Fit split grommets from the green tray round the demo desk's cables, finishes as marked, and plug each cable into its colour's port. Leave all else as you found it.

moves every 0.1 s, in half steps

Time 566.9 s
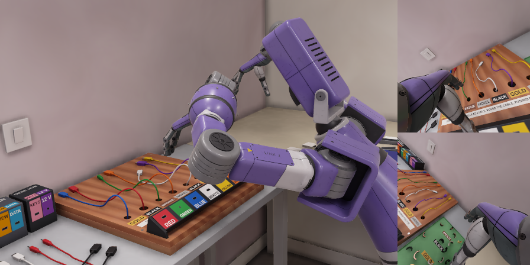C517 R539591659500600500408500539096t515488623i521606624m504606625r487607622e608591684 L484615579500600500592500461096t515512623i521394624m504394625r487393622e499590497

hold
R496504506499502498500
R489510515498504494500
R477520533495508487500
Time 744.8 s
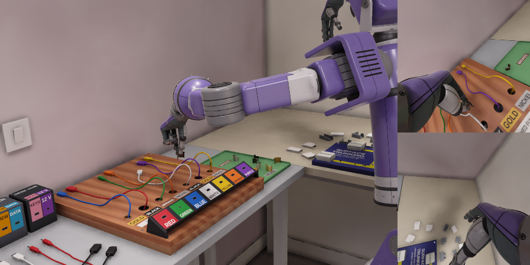C517 R630553733508588453480547586096t515488623i521606624m504606625r487607622e651528670 L473627611505600493563491422000t516462624i517448625m506456566r490458559e507567524

L445500397497482499500
L456500419499486498500
L468500444499490498500
L483500468
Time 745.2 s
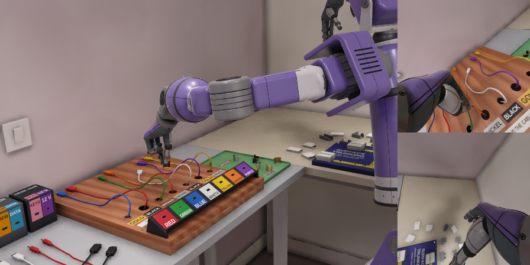C517 R630553733508588453480547586096t515488623i521606624m504606625r487607622e651528670 L464626593507600493570490430000t516462624i517448625m506456566r490458559e511562514

L493500488498498501500
hold
hold
hold
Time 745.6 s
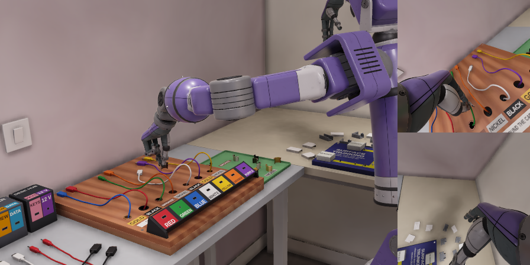C517 R630553733508588453480547586096t515488623i521606624m504606625r487607622e651528670 L463626592507599493571490430000t516462624i517448625m506456566r490458559e511562513

L505504507
L510508513501500497500
L516516524500500494500
L523522534499500492500
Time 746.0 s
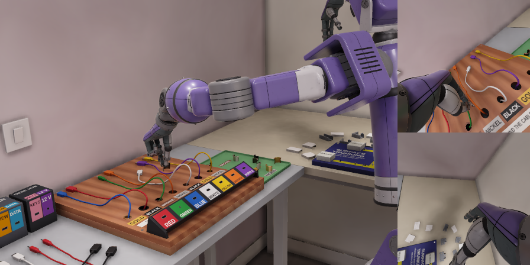C517 R630553733508588453480547586096t515488623i521606624m504606625r487607622e651528670 L465628594509599493571488430000t516462624i517448625m506456566r490458559e510563515

L528532541499500492500
L527538539498500494500
L519550525498500496500
L508558508t500494498i500504499
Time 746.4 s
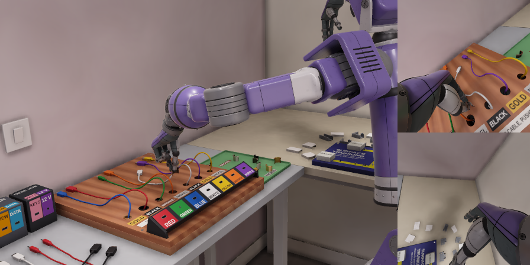C517 R630553733508588453480547586096t515488623i521606624m504606625r487607622e651528670 L470637602514599491570484431000t516462624i517448625m506456566r490458559e508568521

L497554493503500497500
L491542484505500496500
L490524480506500498500
L492508480506500498500i501507498
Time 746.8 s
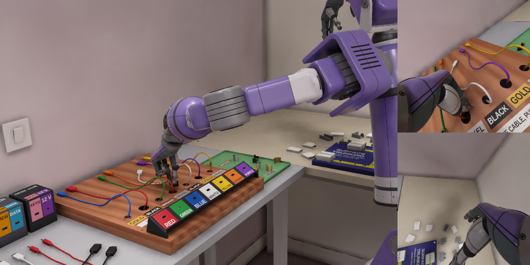C517 R630553733508588453480547586096t515488623i521606624m504606625r487607622e651528670 L469646599516599494570485430000t515461624i516447626m506456566r490458559e509570521

L492502480506500498500
L491500482506500498500
L493500488
L497500493
